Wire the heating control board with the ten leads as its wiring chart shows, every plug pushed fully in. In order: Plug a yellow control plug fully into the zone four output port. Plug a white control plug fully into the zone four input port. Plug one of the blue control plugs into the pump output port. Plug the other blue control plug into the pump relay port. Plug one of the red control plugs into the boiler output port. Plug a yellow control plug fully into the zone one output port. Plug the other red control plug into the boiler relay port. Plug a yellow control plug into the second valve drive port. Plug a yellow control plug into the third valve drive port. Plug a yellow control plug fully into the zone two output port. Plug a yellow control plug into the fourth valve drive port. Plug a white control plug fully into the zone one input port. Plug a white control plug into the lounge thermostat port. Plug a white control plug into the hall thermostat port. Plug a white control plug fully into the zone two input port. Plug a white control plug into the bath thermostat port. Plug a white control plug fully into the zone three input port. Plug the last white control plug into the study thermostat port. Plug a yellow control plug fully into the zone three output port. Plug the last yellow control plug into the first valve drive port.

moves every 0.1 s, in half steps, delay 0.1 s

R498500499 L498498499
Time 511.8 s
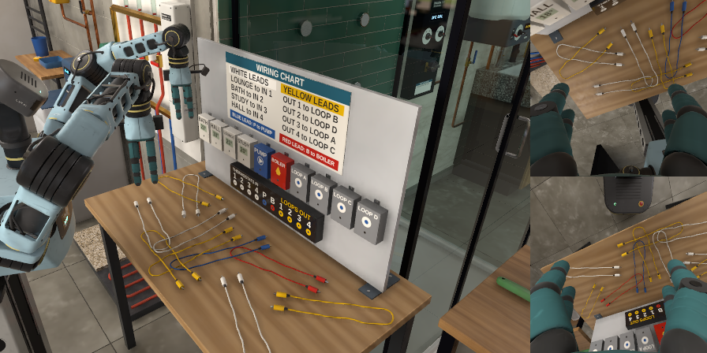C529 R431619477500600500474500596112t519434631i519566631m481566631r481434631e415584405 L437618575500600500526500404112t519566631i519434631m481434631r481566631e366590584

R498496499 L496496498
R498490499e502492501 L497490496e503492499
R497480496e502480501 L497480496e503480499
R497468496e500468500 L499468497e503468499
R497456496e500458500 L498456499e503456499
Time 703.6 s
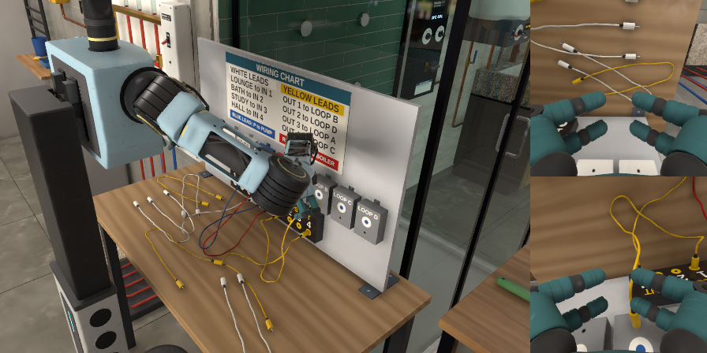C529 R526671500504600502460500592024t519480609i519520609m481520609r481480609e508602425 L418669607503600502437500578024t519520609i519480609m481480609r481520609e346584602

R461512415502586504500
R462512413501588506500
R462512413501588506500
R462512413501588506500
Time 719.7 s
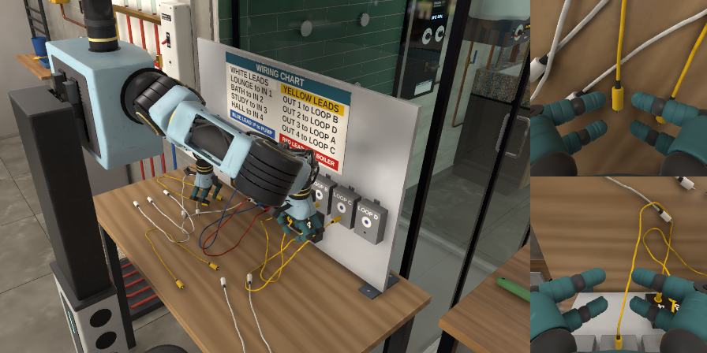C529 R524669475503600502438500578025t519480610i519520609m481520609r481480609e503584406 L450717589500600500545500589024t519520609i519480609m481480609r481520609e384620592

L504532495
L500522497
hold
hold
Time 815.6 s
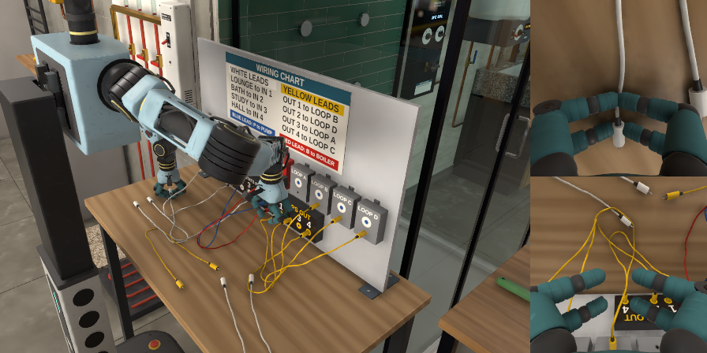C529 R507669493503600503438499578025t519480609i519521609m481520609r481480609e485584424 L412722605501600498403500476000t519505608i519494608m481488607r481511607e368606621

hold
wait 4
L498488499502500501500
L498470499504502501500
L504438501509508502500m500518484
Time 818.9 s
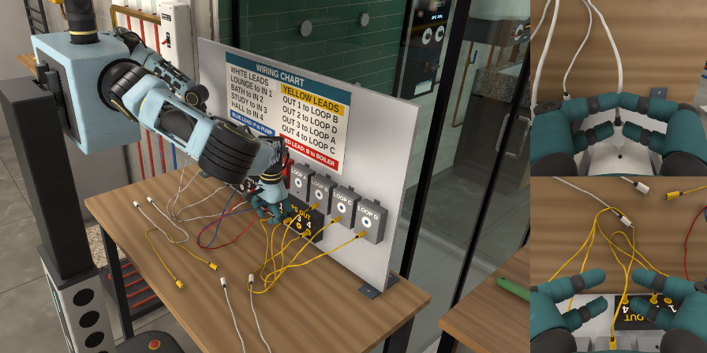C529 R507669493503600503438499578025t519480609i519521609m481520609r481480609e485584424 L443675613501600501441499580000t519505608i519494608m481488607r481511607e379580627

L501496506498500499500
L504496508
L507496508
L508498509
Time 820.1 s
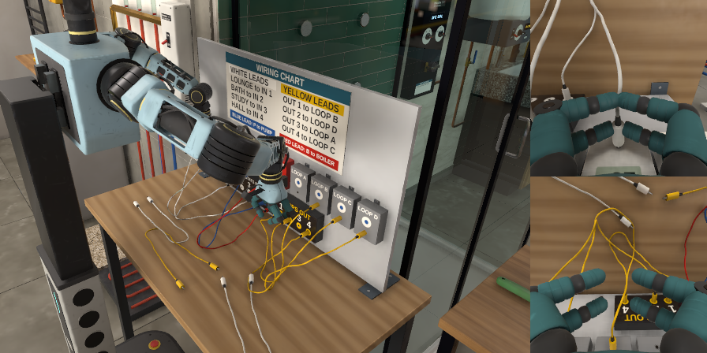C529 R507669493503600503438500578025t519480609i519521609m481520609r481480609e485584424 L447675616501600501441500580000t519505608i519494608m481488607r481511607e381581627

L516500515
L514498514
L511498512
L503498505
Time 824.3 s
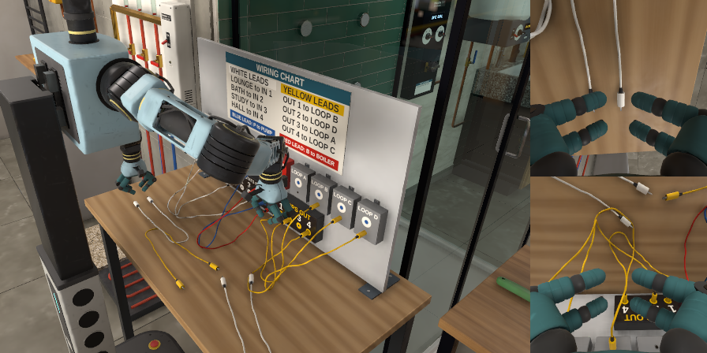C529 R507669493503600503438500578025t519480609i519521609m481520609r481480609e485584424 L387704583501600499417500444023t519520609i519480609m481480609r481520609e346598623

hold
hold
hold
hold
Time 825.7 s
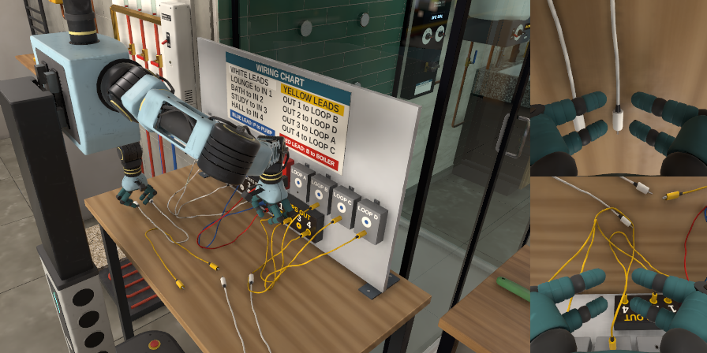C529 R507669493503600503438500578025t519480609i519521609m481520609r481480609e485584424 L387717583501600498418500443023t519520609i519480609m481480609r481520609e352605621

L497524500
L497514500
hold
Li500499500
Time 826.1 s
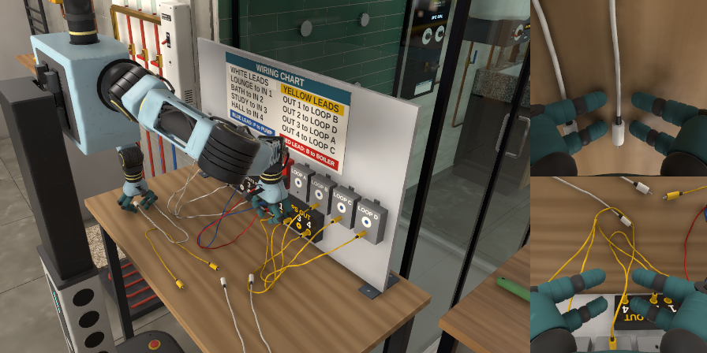C529 R507669493503600503438500578025t519480609i519521609m481520609r481480609e485584424 L387722583501600498418500443023t519520609i519480609m481480609r481519609e354608620

Lr500501501
Lm500499501
hold
Lt500495500i500505500m500504501r500496501
hold
Lt500495500m500504501r500496501
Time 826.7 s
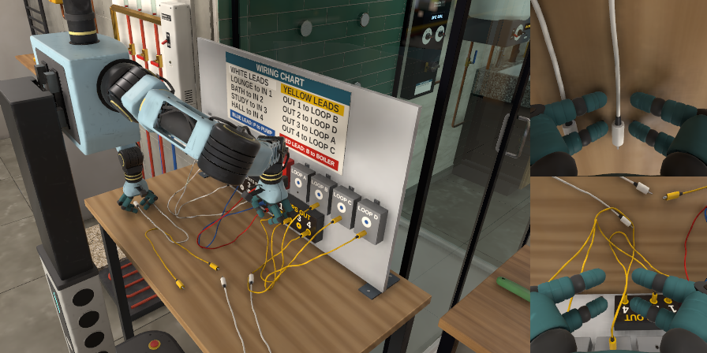C529 R507669493503600503438499578025t519480609i519521609m481520609r481480609e485585424 L387722583501600499418500443019t519517609i519482609m481482608r481518608e354608620

Lt500495500i500505500m500504501r500496501
Lt500495500i500505500m500504501r500496501
Lt500495500m500504501r500496501
Lt500495500i500505500m500499501r500501501
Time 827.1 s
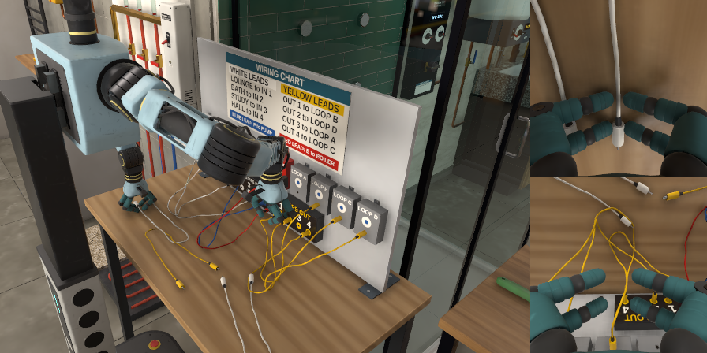C529 R507669493503600503438499578025t519480609i519521609m481520609r481480609e485585424 L387722583501600499418500443007t519511609i519488609m481486608r481513608e354608620

Lt500495501i500505501
Lt500495501
Lt500495500i500505500
Lt500495500i500505500
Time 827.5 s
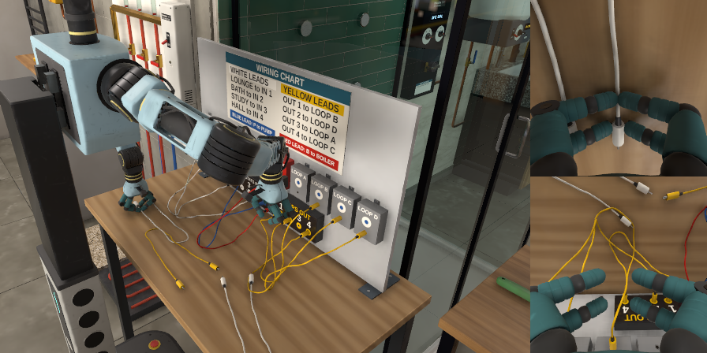C529 R507669493503600503438499578025t519480609i519521609m481520609r481480609e485584424 L387722583501600498418500443000t519506610i519491609m481486608r481514608e354608620

Lt500497498i500505497m500504498r500496498
Lt500492493i500513490m500512492r500488492
Lt500488488i500519482m500519485r500481485
Lt500487488i500520481m500519484r500481484
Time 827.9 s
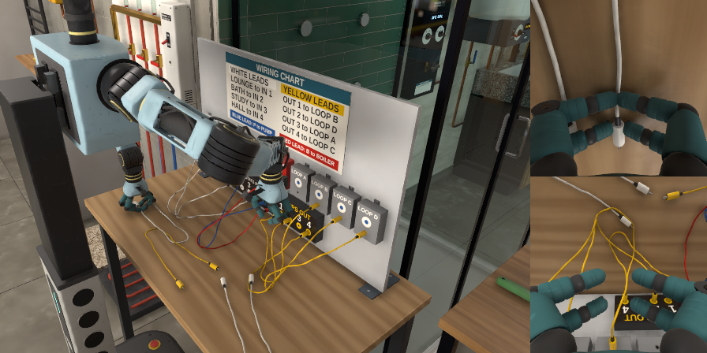C529 R507669493503600503438499578025t519480609i519521609m481520609r481480609e485585424 L387722583501600498418500443000t519505609i519492609m481488608r481512608e353608620

hold
Lr500483485
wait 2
L501492498502502501500
L507478495503504502500
L516452487506506502500
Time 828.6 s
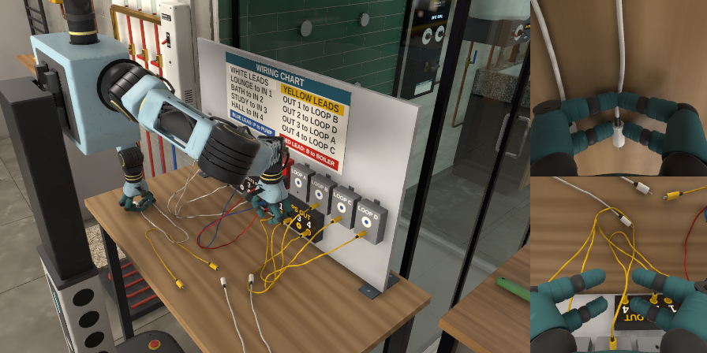C529 R507669493503600503438500578025t519480609i519521609m481520609r481480609e485584424 L387722583501600498418500443000t519504608i519493608m481488607r481511607e354608620

L526428480508508503500
L544400474509516505500e522470517
L562382473508524503500e535464520
L578370472505534504500e548458523
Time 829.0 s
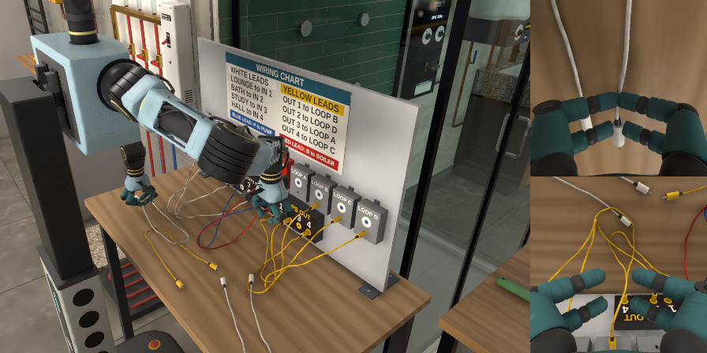C529 R507669493503600503438500578025t519480609i519521609m481520609r481480609e485584424 L391712580499600502416501446000t519504608i519493608m481488607r481511607e354605621

L588366475503542502500e557458522
L594364475502546501500e568456518
L594364475502548501500
L595362473502548501500
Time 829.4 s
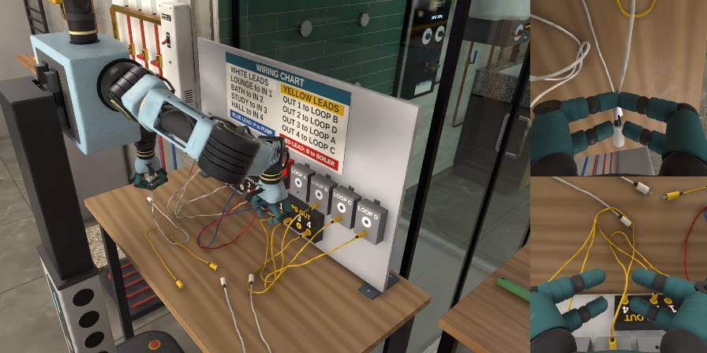C529 R507669493503600503438500578025t519480609i519521609m481520609r481480609e485584424 L404692576499600504406501465000t519504608i519493608m481488607r481511607e362599625

L594362472500548503500
L589360468499550502500
L584358465499550502500e585436496
L575354457500552500500
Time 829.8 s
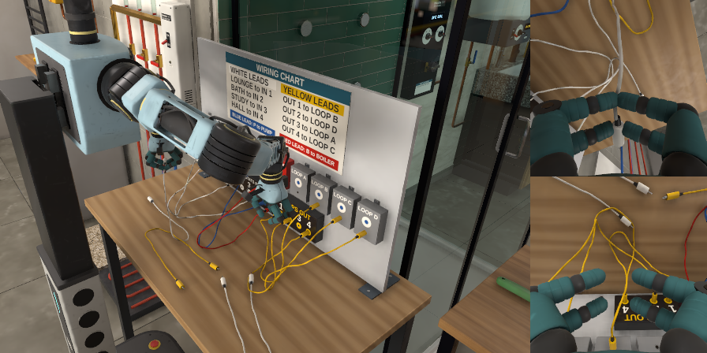C529 R507669493503600503438500578025t519480609i519521609m481520609r481480609e485584424 L420670572500600505401500490000t519504608i519493608m481488607r481511607e374591626

L563352450500552500500
L550350440500552500500
L539350431500552500500
L527350424500552500500
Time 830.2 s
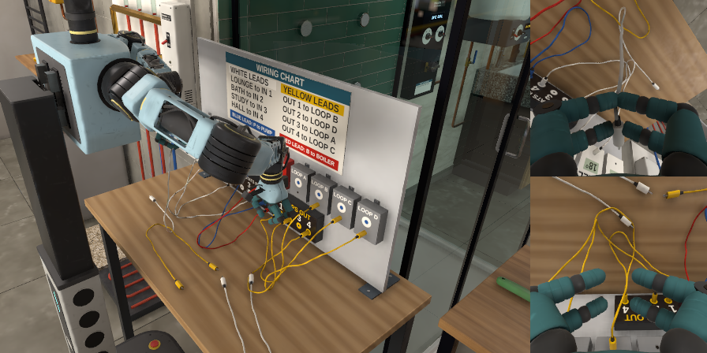C529 R507669493503600503438500578025t519480609i519521609m481520609r481480609e485584424 L431647565501600505402500518000t519504608i519493608m481488607r481511607e387581625

Re502500501 L516352418499552502500e578426457
L506350421500552503500
L500348429500552503500
L495342448500552500500
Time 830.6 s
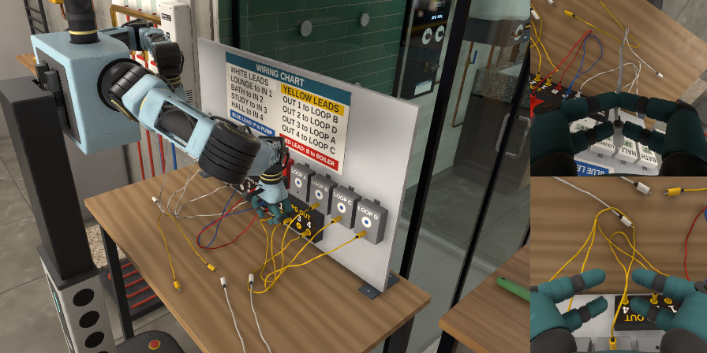C529 R507669493503600503438500578025t519480609i519521609m481520609r481480609e485584424 L435623553502600504411500545000t519504608i519493608m481488607r481511607e399569619

L493342467499552502500e516418470
L490352484499546502500e496412479
L489366494499538502500e482410484
L491390498500528500500e477416484
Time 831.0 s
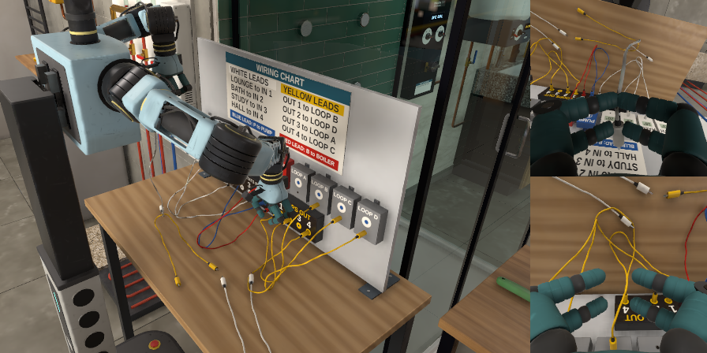C529 R507669493503600503438499578025t519480609i519521609m481520609r481480609e485584424 L435599546503600504426500567000t519504608i519493608m481488607r481511607e403556613

L494408501500520500500e480434487
L494424501e480444487
L496434499500508500500e477448487
L496434502500506500500e478452485
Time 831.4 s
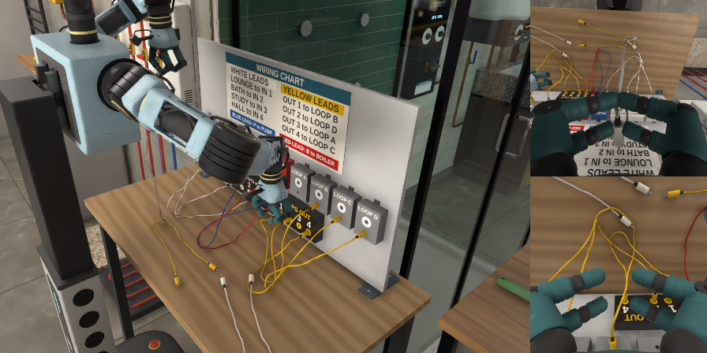C529 R507669493503600503438499578025t519480609i519521609m481520609r481480609e485584424 L434583546504600503436500577000t519504608i519493608m481488607r481511607e400545611

L496430502e477450484
L494428501500504500500e476450481
L496432499e479454481
L496444499
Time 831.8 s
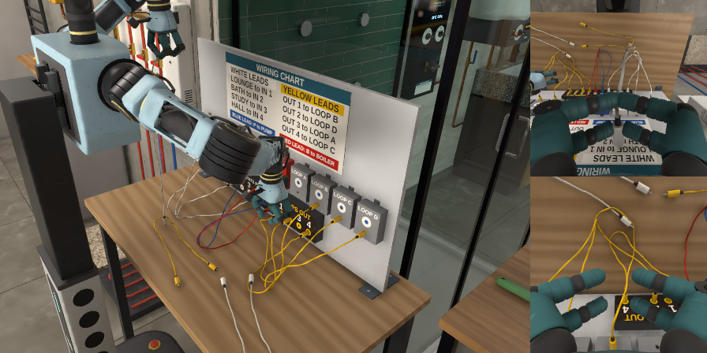C529 R507669493503600503438499578025t519480609i519521609m481520609r481480609e485584424 L434572546503600503438500578000t519504608i519494608m481488607r481511607e396537609

L497460500
L497478500
hold
hold
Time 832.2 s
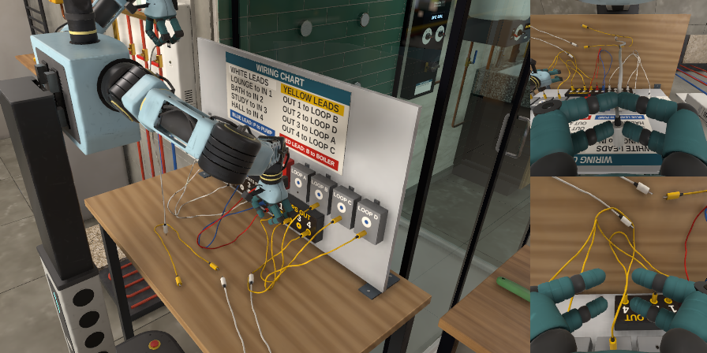C529 R507669493503600503438499578025t519480609i519521609m481520609r481480609e485584424 L434564546503600503438500579000t519504609i519493608m481488607r481511607e394532607

L494498501
hold
hold
hold
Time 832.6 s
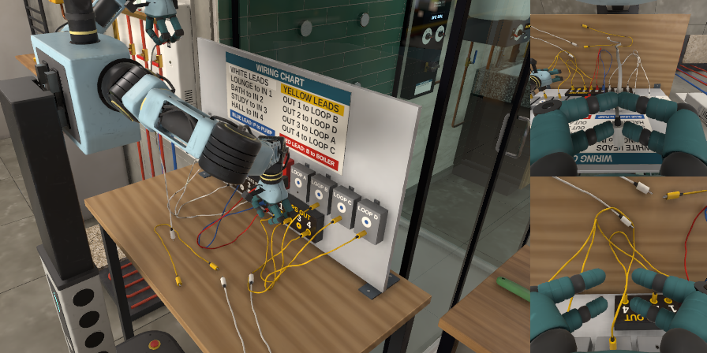C529 R507669493503600503438499578025t519480609i519521609m481520609r481480609e485584424 L434564546503600503438500579000t519504609i519493608m481488607r481511607e394532607

hold
hold
hold
hold
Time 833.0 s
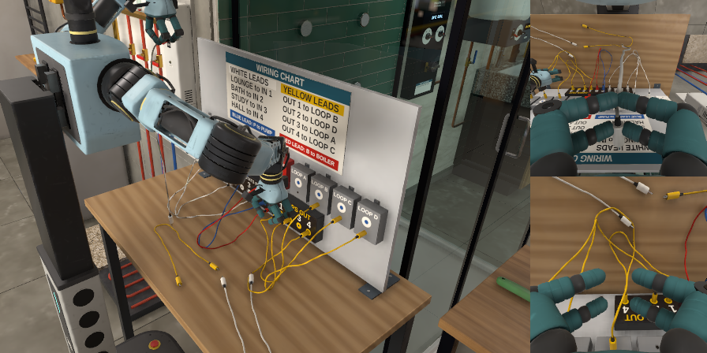C529 R507669493503600503438499578025t519480609i519521609m481520609r481480609e485584424 L434564546503600503438500579000t519504609i519493608m481488607r481511607e394532607

hold
hold
hold
hold
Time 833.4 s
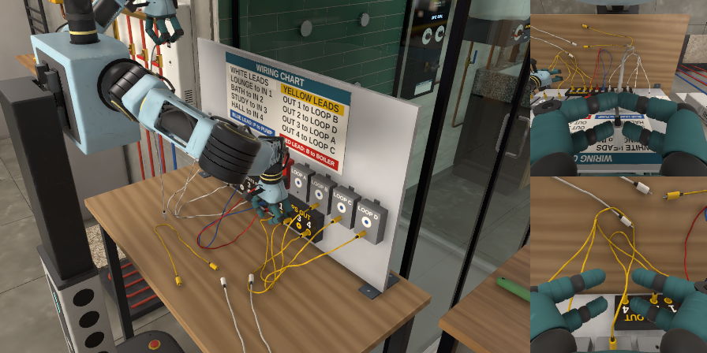C529 R507669493503600503438499578025t519480609i519521609m481520609r481480609e485584424 L434564546503600503438500579000t519504609i519493608m481488607r481511607e394532607

hold
hold
hold
hold
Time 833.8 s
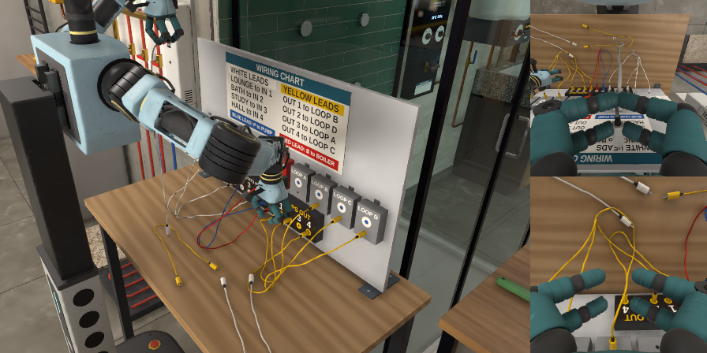C529 R507669493503600503438499578025t519480609i519521609m481520609r481480609e485584424 L434564546503600503438500579000t519504609i519493608m481488607r481511607e394532607

hold
hold
hold
hold
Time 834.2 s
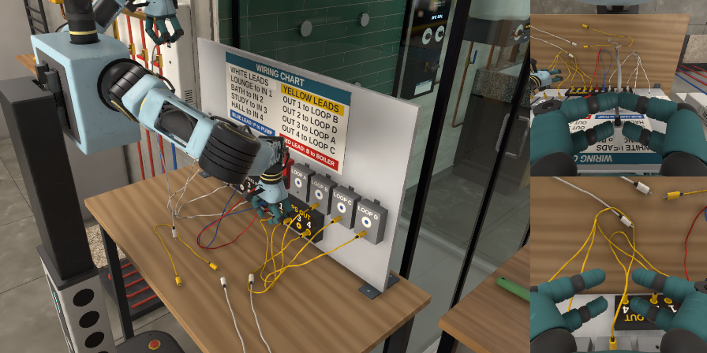C529 R507669493503600503438499578025t519480609i519521609m481520609r481480609e485584424 L434564546503600503438500579000t519504609i519493608m481488607r481511607e394532607

hold
hold
hold
hold
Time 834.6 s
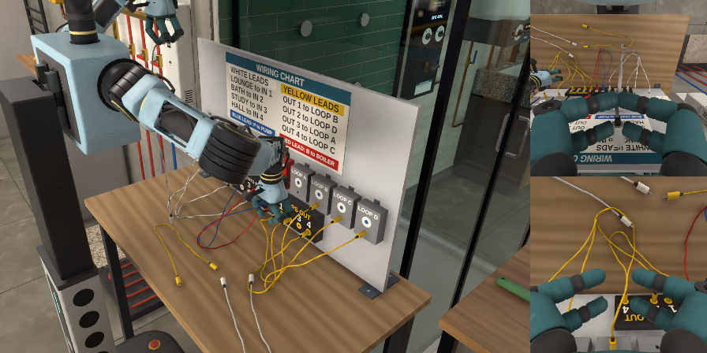C529 R507669493503600503438499578025t519480609i519521609m481520609r481480609e485584424 L434564546503600503438500579000t519504609i519493608m481488607r481511607e394532607

hold
hold
hold
hold
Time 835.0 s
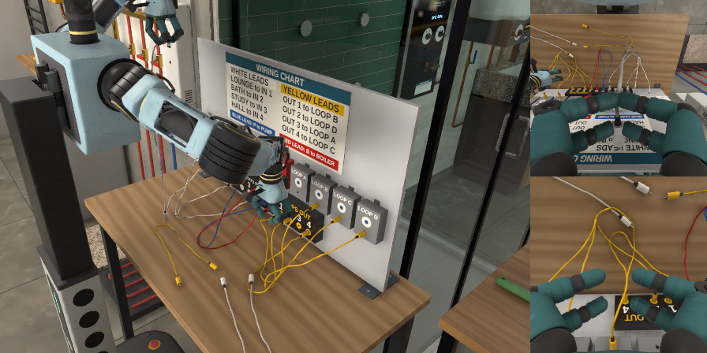C529 R507669493503600503438499578025t519480609i519521609m481520609r481480609e485584424 L434564546503600503438500579000t519504609i519493608m481488607r481511607e394532607

hold
hold
hold
hold
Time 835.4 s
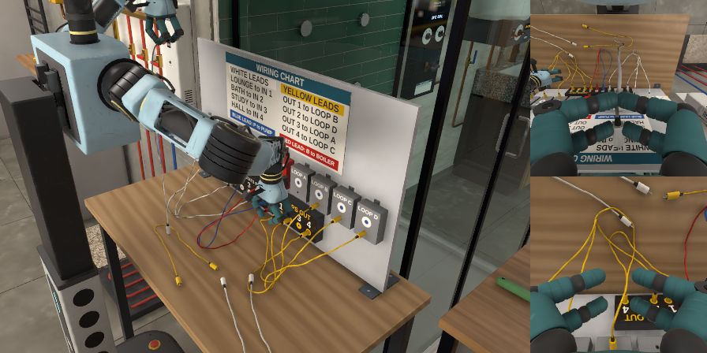C529 R507669493503600503438499578025t519480609i519521609m481520609r481480609e485584424 L434564546503600503438500579000t519504609i519493608m481488607r481511607e394532607

hold
hold
hold
hold
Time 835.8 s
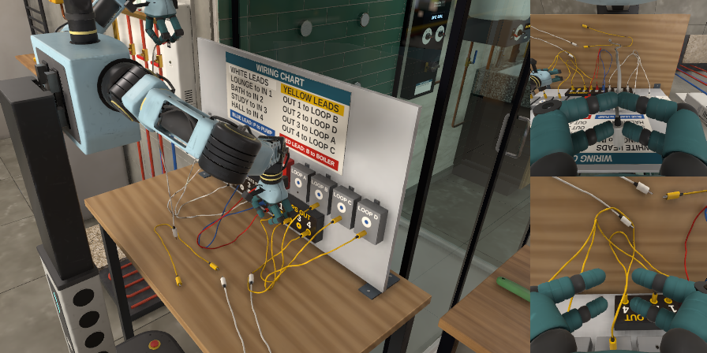C529 R507669493503600503438499578025t519480609i519521609m481520609r481480609e485584424 L434564546503600503438500579000t519504609i519493608m481488607r481511607e394532607

hold
L491500508498500499500
L482502519495500496500
L466502540491500493500
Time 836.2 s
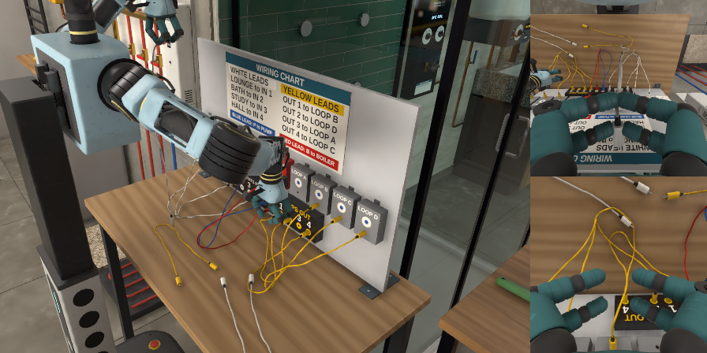C529 R507669493503600503438499578025t519480609i519521609m481520609r481480609e485584424 L434564546504600503438500579000t519504609i519493608m481488607r481511607e394532607

L450504560486500489500
L432504579481500485500
L422506592480498484500e374564582
L416508599477498484500
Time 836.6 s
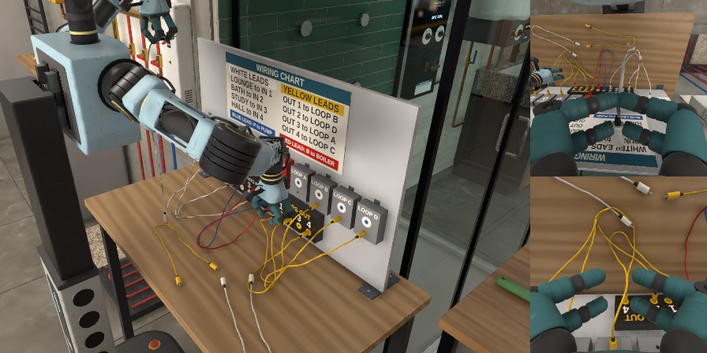C529 R507669493503600503438499578025t519480609i519521609m481520609r481480609e485584424 L429565554509600496439509579000t519504609i519493609m481488607r481511607e385538616

L415508601477498484500
L414508603475500483500
L415510604476500481500
L415510604478500483500
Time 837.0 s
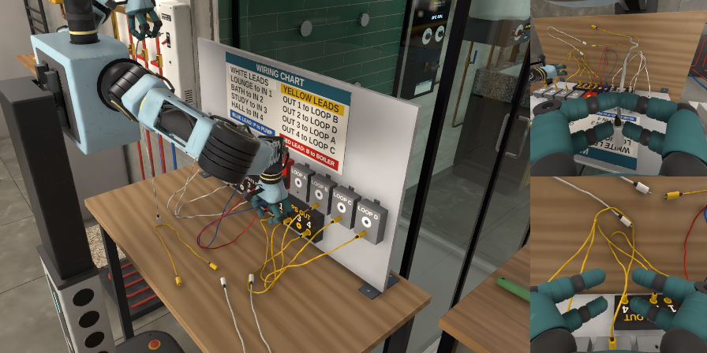C529 R507669493503600503438499578025t519480609i519521609m481520609r481480609e485584424 L416566569520597483440525576000t519504609i519493609m481488607r481511607e360551627

L414510603478500483500
L415510601478498483500
L418512601476498481500
L426522600475498480500e366538409
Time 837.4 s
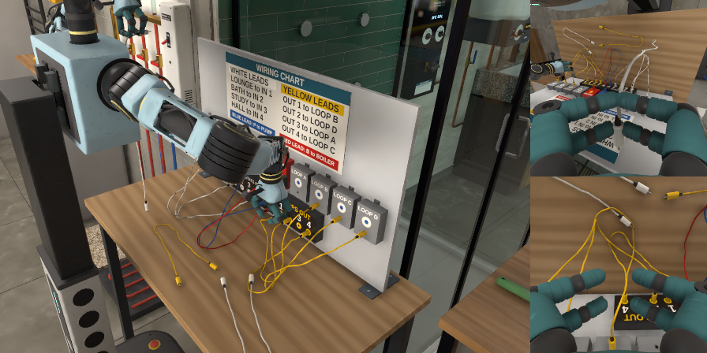C529 R507669493503600503438499578025t519480609i519521609m481520609r481480609e485584424 L403567586530591470444542571000t519504609i519493609m481488607r481511607e330564622

L444536593473500479500e395532414
L482556565475500480500
L522572533478500483500
L561580497483502492500
